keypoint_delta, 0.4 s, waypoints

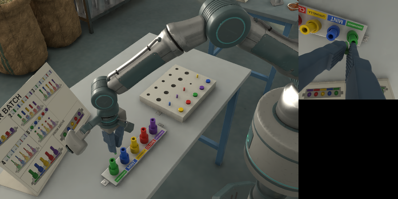R -152 788 601, -1 100 -2, -62 -2 -79, 6. Base. Camera 929, -2 68 73, 100 4 0

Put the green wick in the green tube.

R487508483495500494501500502 B500500500
